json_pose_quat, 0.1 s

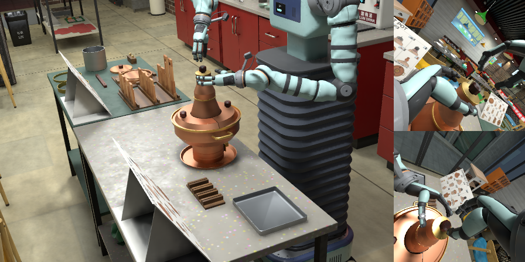R 429 1 1168, 0 0 -100, 72 70 0, 36, tips 13 15 104, 18 63 105, 3 64 105. L 422 28 1104, 25 -97 -4, -96 -26 9, 75, tips 13 4 104, 18 -83 105, 3 -83 106. Base. Camera 1073 1561 1687, -32 -84 -44, -92 39 -7
{"right": {"position": [0.429, 0.001, 1.168], "rotation": [0.000, -0.389, -0.921, -0.002], "gripper": 0.036, "thumb": [0.013, 0.015, 0.104], "index": [0.018, 0.063, 0.105], "middle": [0.003, 0.064, 0.105]}, "left": {"position": [0.422, 0.028, 1.104], "rotation": [0.447, 0.590, -0.414, 0.529], "gripper": 0.075, "thumb": [0.013, 0.004, 0.104], "index": [0.018, -0.083, 0.105], "middle": [0.003, -0.083, 0.106]}, "base": [0.000, 0.000, 0.000]}

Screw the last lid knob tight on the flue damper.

{"right": {"position": [0.429, 0.002, 1.168], "thumb": [0.013, 0.014, 0.105], "middle": [0.003, 0.063, 0.105]}, "left": {"position": [0.413, 0.059, 1.105], "rotation": [0.448, 0.589, -0.414, 0.530], "thumb": [0.013, 0.005, 0.104]}}
